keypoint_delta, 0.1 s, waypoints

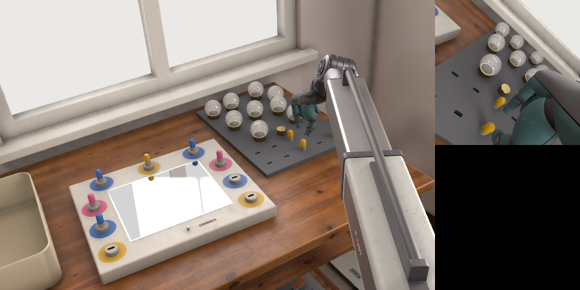R 163 700 1144, 0 100 1, -47 -1 88, 11, tips 15 26 122, 15 69 123, 6 36 87, -9 32 79, -18 32 70. Base. Camera 1566, -5 54 84, 100 10 0

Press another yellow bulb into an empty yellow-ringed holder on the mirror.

R500517500502499496498499504t500500500i500500500m500500500r501499499l500500500
